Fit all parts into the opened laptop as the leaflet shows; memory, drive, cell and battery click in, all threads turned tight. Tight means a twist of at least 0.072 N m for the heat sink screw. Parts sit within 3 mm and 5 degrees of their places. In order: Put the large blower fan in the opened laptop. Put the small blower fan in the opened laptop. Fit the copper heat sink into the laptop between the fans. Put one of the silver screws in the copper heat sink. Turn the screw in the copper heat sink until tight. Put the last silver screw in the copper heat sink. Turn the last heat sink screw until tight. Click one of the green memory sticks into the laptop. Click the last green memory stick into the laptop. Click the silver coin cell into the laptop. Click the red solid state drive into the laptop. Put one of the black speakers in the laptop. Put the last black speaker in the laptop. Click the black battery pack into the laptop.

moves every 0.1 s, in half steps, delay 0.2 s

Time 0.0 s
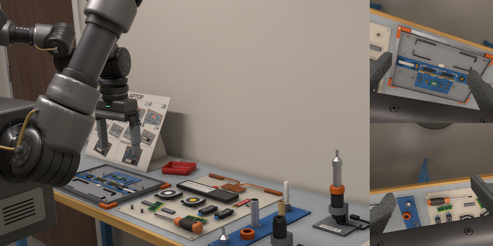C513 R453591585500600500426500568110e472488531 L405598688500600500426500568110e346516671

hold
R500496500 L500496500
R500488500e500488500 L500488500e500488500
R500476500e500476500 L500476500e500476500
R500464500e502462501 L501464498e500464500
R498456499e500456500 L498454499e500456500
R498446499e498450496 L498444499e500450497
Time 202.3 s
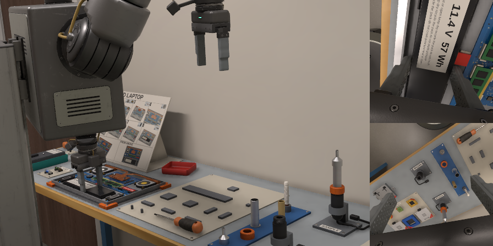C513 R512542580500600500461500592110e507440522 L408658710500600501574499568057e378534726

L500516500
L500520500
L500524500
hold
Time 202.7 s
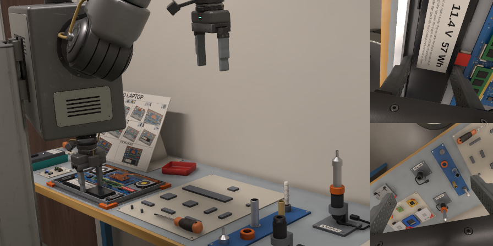C513 R512542579500600500461500592110e507440522 L408658710500600501574500568057e378535726

hold
hold
L500516500
L500508500
L500504500
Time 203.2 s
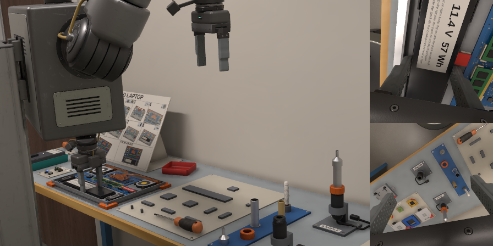C513 R512542579500600500461500592110e507440522 L408658710500600501574499568057e379535726

L500504500497500500510
L500504500497500500504
L500502500
L498490496
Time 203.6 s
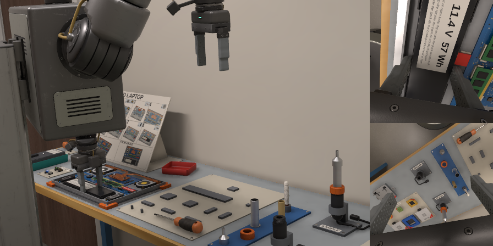C513 R512542580500600500461500592110e507440522 L408658710500600501574499568060e378535726

L500476497
L500460497
L499448494
L503432487
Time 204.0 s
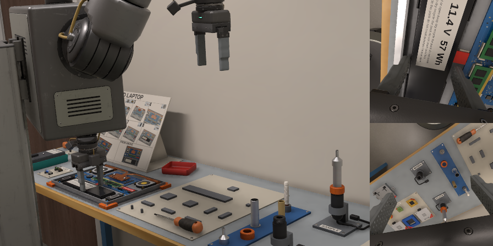C513 R512542580500600500461500592110e507440522 L408656710500600499574500568061e377533726

L505418484502500501519
L505414481503500500500
L505420481e459466484
L502438484e465478486
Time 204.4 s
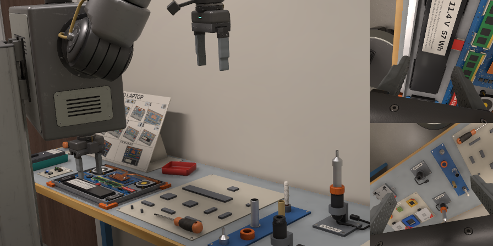C513 R512542580500600500461500592110e507440522 L408643708500600500574500568061e371526724

L503458490
L502478494
hold
hold
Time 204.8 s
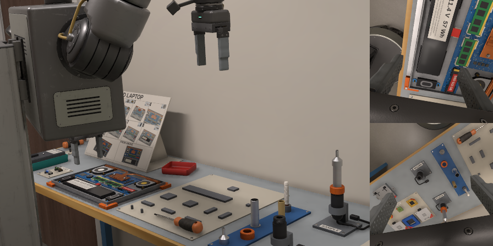C513 R512542580500600500461500592110e507440522 L409630704501600501574499568080e365520722

hold
hold
hold
hold
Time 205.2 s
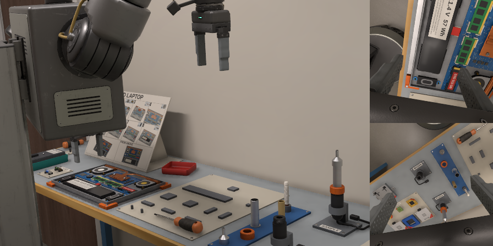C513 R512542580500600500461500592110e507440522 L409629704500600501574499568080e364520721

hold
hold
hold
hold
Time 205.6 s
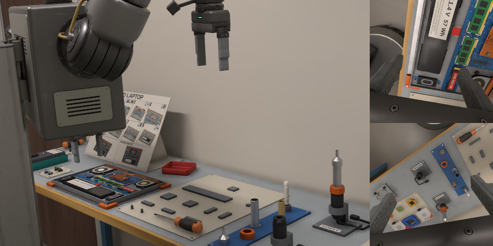C513 R512542580500600500461500592110e507440522 L409629704500600501574499568080e364520721

hold
hold
hold
hold
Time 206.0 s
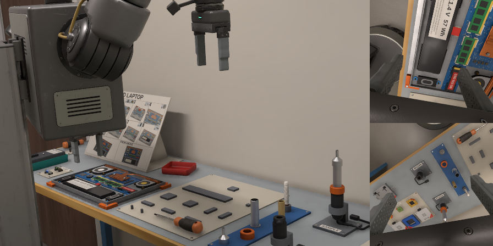C513 R512542580500600500461500592110e507440522 L409629704500600501574499568080e364520721

done
